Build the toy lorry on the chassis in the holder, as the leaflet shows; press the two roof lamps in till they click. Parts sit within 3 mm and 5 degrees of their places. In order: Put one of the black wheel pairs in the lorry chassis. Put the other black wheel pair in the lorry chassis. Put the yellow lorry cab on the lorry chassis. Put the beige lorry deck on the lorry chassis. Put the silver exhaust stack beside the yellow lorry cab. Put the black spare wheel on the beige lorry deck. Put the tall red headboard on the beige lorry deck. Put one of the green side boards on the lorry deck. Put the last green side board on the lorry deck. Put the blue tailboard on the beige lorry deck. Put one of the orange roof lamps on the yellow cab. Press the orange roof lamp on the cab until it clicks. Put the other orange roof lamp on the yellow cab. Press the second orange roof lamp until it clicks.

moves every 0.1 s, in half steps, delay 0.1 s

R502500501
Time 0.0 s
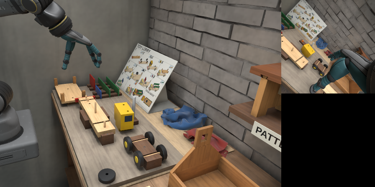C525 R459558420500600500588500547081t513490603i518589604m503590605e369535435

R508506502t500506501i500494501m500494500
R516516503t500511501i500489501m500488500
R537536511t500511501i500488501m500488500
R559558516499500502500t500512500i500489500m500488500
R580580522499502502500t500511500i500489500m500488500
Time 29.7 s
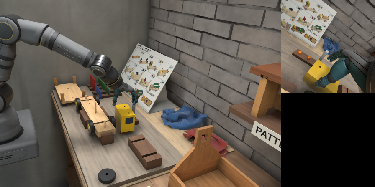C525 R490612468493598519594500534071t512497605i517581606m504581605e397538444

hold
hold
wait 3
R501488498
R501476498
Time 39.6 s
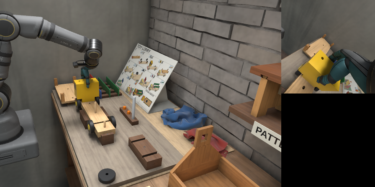C525 R443607503499600500457499590050t513506605i517569605m504569605e391537448

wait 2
R501502498t501520498i499488499m500492499
Rt501514500i500495501m500496500
Rt500500502i501506502m501505501
Rt500490500i502516500m501513501
Rt500485499i503518498m502514501
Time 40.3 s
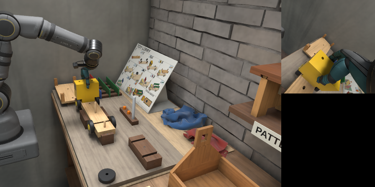C525 R443607503500600500457499590053t513506605i517571606m504571606e391537448

R502500501t500486497m501515499
Rt500491498
hold
hold
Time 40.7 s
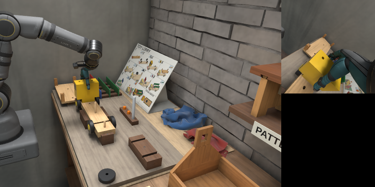C525 R443608503499600500457499590081t513490603i520588604m505588606e391537448

R501486498t500506501i500491501m500495500
R501472498t500512501i500485501m500489500
R500452500500504500500t500512501i500485501m500488500
R498442499498508499500t500512500i500488500m500488500
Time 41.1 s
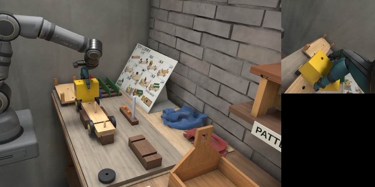C525 R443606503499600501457499590074t513495605i520580605m505584605e391537448

R495450502498520499500t500511500i500488500m500488500
R491466500496530498500t500512500i500490500m500488500
R488484501496540498500t500511500i500495500m500489500
R486492502496546500500t500504500i500497500m500495500
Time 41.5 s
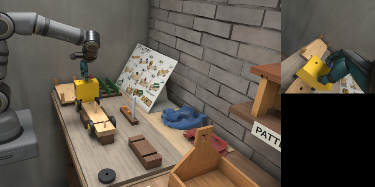C525 R443599503500600500464500593045t513509605i520565605m505569605e386536447

R486496502496550500500t500503500m500496500
R485496504494552499500t500502499i500497499m500498499
R485496504494552499500t501513497i499492498m500493498
R485496504494552499500t500502500i500499500m500499500
